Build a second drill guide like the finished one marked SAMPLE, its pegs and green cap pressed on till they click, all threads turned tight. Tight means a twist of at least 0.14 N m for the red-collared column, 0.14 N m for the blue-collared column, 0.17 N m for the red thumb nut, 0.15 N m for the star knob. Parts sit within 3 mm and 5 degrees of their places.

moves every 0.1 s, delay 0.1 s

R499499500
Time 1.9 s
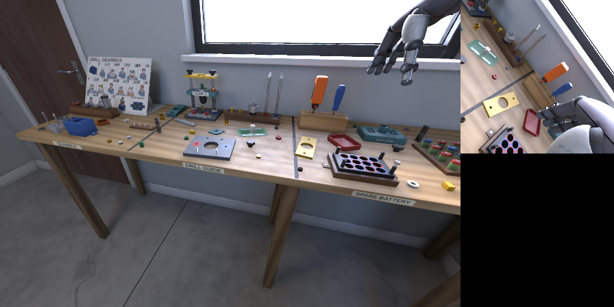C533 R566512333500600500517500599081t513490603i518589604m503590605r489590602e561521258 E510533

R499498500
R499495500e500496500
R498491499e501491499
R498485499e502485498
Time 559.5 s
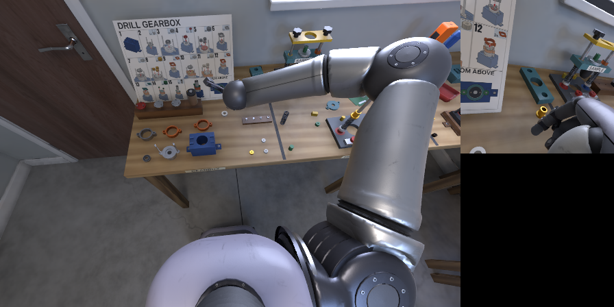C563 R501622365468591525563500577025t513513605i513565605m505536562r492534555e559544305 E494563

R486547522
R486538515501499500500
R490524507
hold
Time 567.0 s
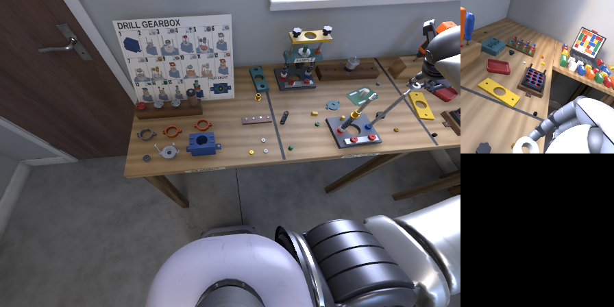C563 R635595356506591540599501485011t513522605i512556605m506536557r492535551e602556266 E494563

R499515499
R499520500
R499528499
R499535499
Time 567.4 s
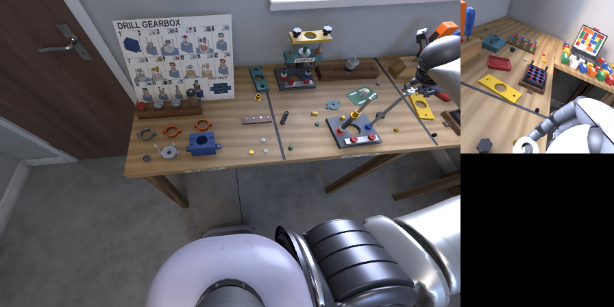C563 R635600356506591540599501485011t513522605i512556605m506536557r492535551e602557266 E494563

R499545499
R499553500
R499559500
R499562500
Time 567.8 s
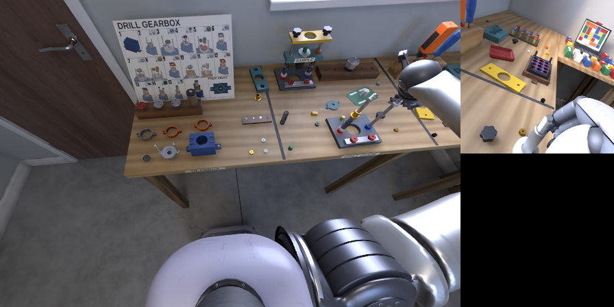C563 R636615356506591540599501485011t513522605i512556605m506536557r492535551e602559267 E494563

R499562499
R498560499
R498551499
R498540499
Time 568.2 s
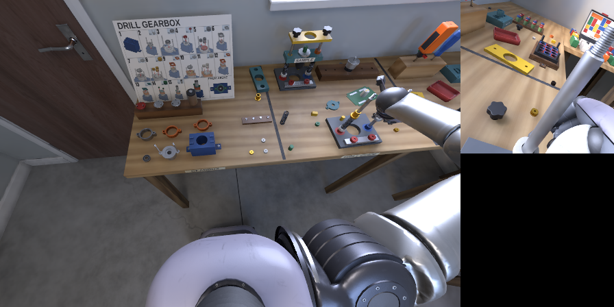C563 R636634356506591540599500485011t513522605i512556605m506536557r492535551e599561273 E494563

R499524499
hold
hold
hold
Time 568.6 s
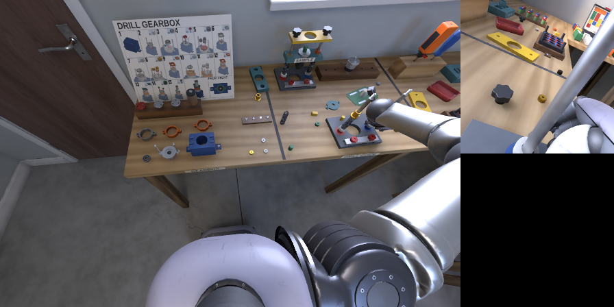C563 R635642356506591540599501485011t513522605i512556605m506536557r492535551e597563278 E494563

hold
Rt500504499i500496499
Rt500501500i500499500
Rt500499500i500501500
Rt500498500i500502500
Rt500497500i500503500
Rt500496500i500504500
Rt500492500i500508500m500500502r500499502
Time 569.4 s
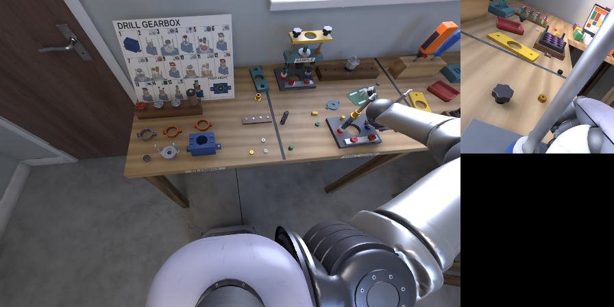C563 R635643356506591540599501485014t513520605i512558605m506536557r492535551e597563278 E494563

Rm500500504r500499503
Rr500499504
Rm500500503
hold
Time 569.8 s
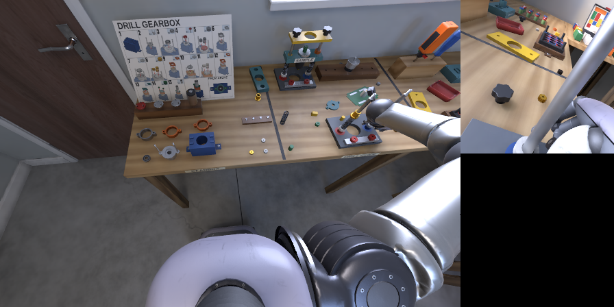C563 R635643356506591540599501485025t513513605i512565605m506536560r492534554e597563278 E494563

hold
R500498498
R503492489
R508484478t500501500
R513474464500499500500
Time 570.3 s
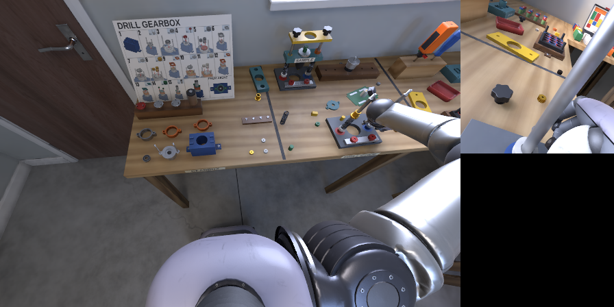C563 R636642355506591540599501485026t513512605i512566605m506536562r492534555e598563277 E494563

R514469456500497500500e526545422
R508467454500496501500e517565418
R501466455500495500500
R493466460500495499500
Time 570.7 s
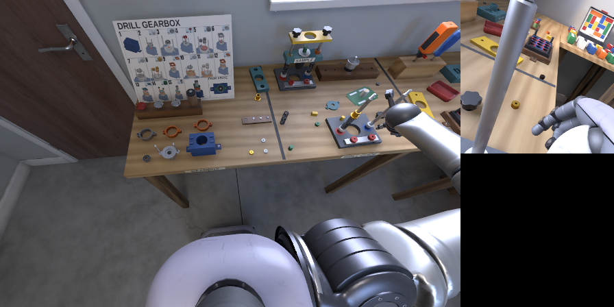C563 R640634344504591540599501487025t513513605i512566605m506536562r492534555e605573256 E494563

R483468467500495499500
R468475479500494499500
R454481491500492499500
R441488504500490499500
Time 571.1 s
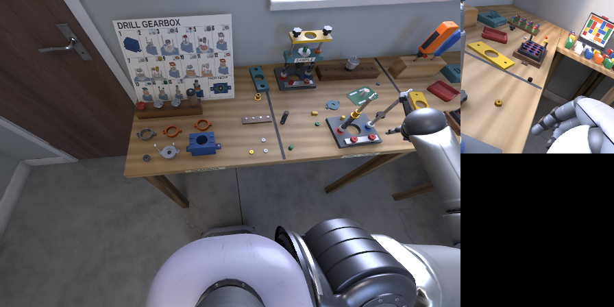C563 R635624333502591541600501493025t513513605i512566605m506536562r492534555e604587241 E494563

R432492513500489500500
R427497519500488500500
R425499522500487500500
R425500523500487500500
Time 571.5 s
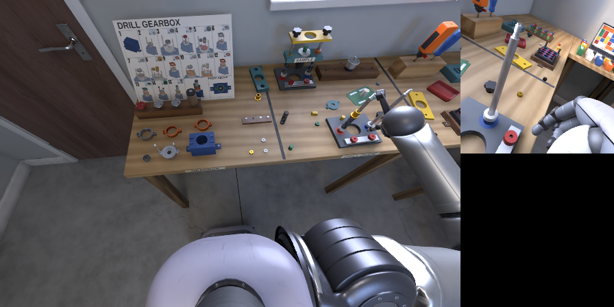C563 R615621335498591541600500505025t513513605i512566605m506536562r492534555e605586241 E494563

R425499524500487500500
R425500524500487500500
R425500524500487500500
R425502523499488500500
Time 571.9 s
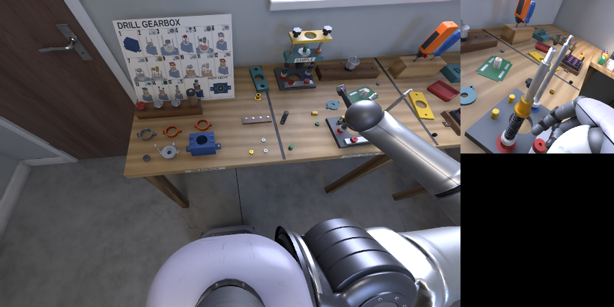C563 R592621343493591541598500519025t513513605i512566605m506536562r492534555e606575254 E494563

R426504524499489501500
R430508524499491501500
R436512524500492501500
R450518521500494500500
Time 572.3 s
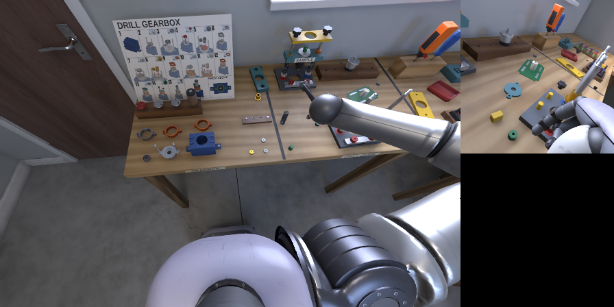C563 R569622351488591539595500530025t513513605i512566605m506536562r492534555e599557274 E494563

R465523517
R480520512500497500500
hold
hold
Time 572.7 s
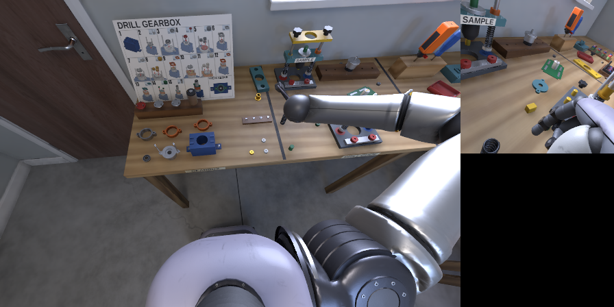C563 R556628357486592538594500535025t513513605i512566605m506536562r492534555e589553288 E494563

hold
hold
R497511504t500502500i500498500
R496523508t500507499i501494499m500500499r500500499
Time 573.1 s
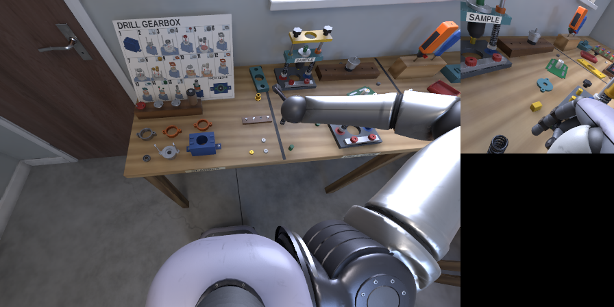C563 R555630358485591538593500536025t513513605i512566605m506536562r492534555e588553289 E494563

R494535513t500501500i500498500m500500501r500500501
R493540515
R493538514r500500501
R494531512t500499500
